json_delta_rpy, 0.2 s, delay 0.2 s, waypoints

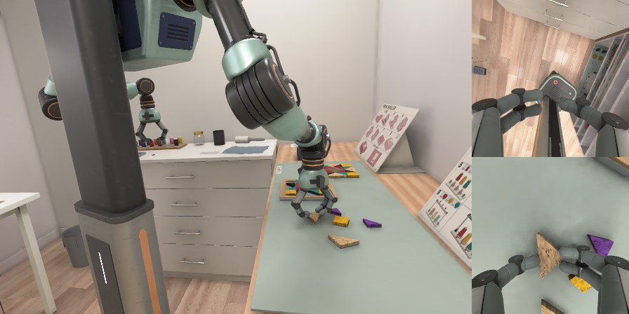R 264 -387 19, 0 -1 -100, 76 -65 0, 25, tips 0 -22 129, 12 20 130, -12 19 131. L 287 315 211, 1 0 -100, 58 -81 1, 22, tips 0 20 130, 12 -19 131, -12 -19 130. Base. Camera -446 -623 390, 80 56 -24, 56 -83 -8

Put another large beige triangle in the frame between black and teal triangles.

{"right": {"position": {"x": 16.6, "y": 11.1, "z": 20.0}, "rotation": {"roll": 0.3, "pitch": -0.3, "yaw": 13.6}, "grip": 0.08, "thumb": {"thumb_x": 0.0, "thumb_y": 5.0, "thumb_z": -2.2}, "index": {"index_x": 0.0, "index_y": -4.2, "index_z": -1.6}, "middle": {"middle_x": 0.0, "middle_y": -4.3, "middle_z": -1.6}}, "left": {"position": {"x": 0.1, "y": 0.0, "z": -0.1}, "index": {"index_x": 0.0, "index_y": 0.2, "index_z": 0.0}, "middle": {"middle_x": 0.0, "middle_y": 0.3, "middle_z": 0.0}}, "base": {"forward": -0.1, "left": -0.2, "turn_left": 0.0}}
